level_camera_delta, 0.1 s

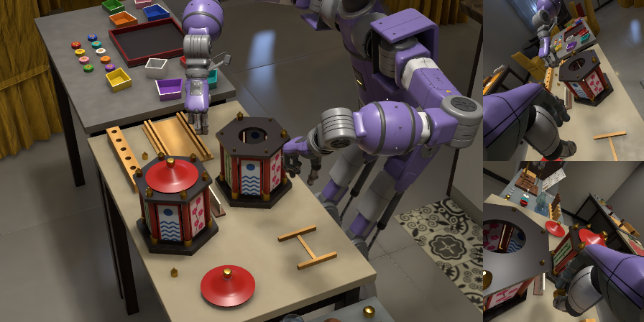R -128 1129 1602, 0 100 0, -5 0 -100, 11, tips 15 32 124, 23 58 125, 6 58 125, -10 42 57. L 124 1048 1289, 0 100 0, 69 0 -72, 32, tips 15 -23 125, 24 -70 126, 7 -70 126, -10 -40 66. Base. Camera 1270, -1 61 79, 100 2 0

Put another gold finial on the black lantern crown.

R533460505500494500489t501509498i499495498m500496499r500501499 L500500500500500500499t500500500i500500500m500500500r500499499 B500500500
